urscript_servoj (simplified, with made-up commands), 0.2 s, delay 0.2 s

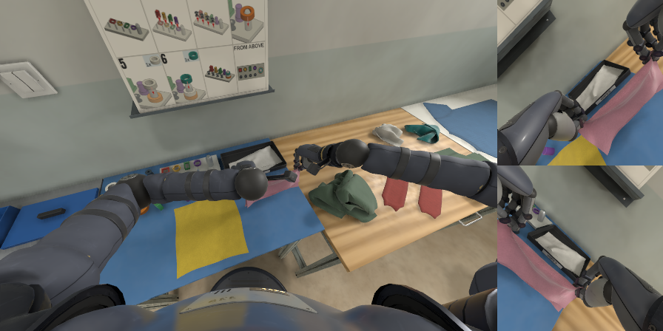R joints 78 63 -96 120 49 -44 44, 502 -188 162, 6 5 -100, 87 49 8, 0, tips 11 44 123, 22 51 126, 4 57 124, -12 48 122, -27 50 109. L joints 55 16 -80 120 17 -112 91, 437 -3 162, 7 1 -100, -99 -16 -7, 0, tips 16 -53 119, 23 -56 125, 4 -54 123, -12 -52 122, -28 -54 109. Torso joints 755. Base. Head 0 52. Camera 125 -1 659, 62 0 -79, 0 -100 0
right: servoj([1.3534, 1.0983, -1.6781, 2.0942, 0.8512, -0.7598, 0.7641])
right: rq_move(255)
right: set_thumb([0.011, 0.044, 0.123])
right: set_index([0.022, 0.051, 0.126])
right: set_middle([0.004, 0.057, 0.124])
right: set_ring([-0.012, 0.048, 0.122])
right: set_little([-0.027, 0.050, 0.109])
left: servoj([0.9685, 0.2722, -1.3935, 2.0932, 0.3028, -1.9608, 1.5965])
left: rq_move(255)
left: set_thumb([0.016, -0.053, 0.119])
left: set_index([0.023, -0.056, 0.125])
left: set_middle([0.004, -0.054, 0.123])
left: set_ring([-0.012, -0.052, 0.122])
left: set_little([-0.028, -0.054, 0.109])
set_torso([0.755])
set_base([0.000, 0.000, 0.0000])
set_head([-0.0005, 0.9073])

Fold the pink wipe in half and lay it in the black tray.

right: servoj([1.3884, 0.9619, -1.6604, 1.9322, 0.9527, -0.7762, 0.6964])
right: set_thumb([0.019, 0.072, 0.109])
right: set_index([0.019, 0.030, 0.116])
right: set_middle([0.004, 0.052, 0.122])
right: set_ring([-0.013, 0.049, 0.122])
left: servoj([1.0059, 0.3473, -1.3386, 2.0123, 0.3599, -1.8295, 1.5194])
left: set_thumb([0.019, -0.068, 0.110])
left: set_index([0.020, -0.041, 0.118])
left: set_middle([0.005, -0.051, 0.121])
set_torso([0.756])
set_base([0.000, 0.000, 0.0001])
set_head([0.0007, 0.9073])
